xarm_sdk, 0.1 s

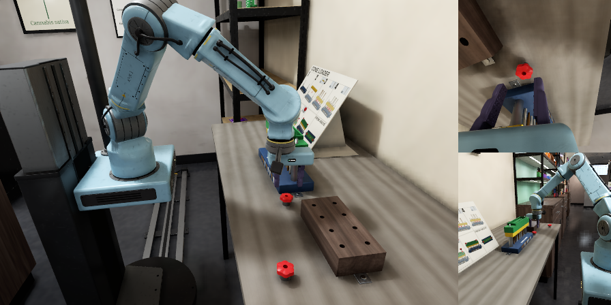R 482 -301 70, 0 -1 -100, -99 14 0, 46. Base. Camera 295 -897 428, 10 91 -40, 99 -12 -4
arm.set_servo_cartesian([481.5, -300.8, 70.0, 179.9, -0.4, -98.3])
arm.set_gripper_position(543)
base.move(0.0, 0.0, 0.0)

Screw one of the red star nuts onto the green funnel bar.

arm.set_servo_cartesian([481.3, -300.4, 66.9, 180.0, -0.5, -98.4])
base.move(0.0, 0.2, 0.0)
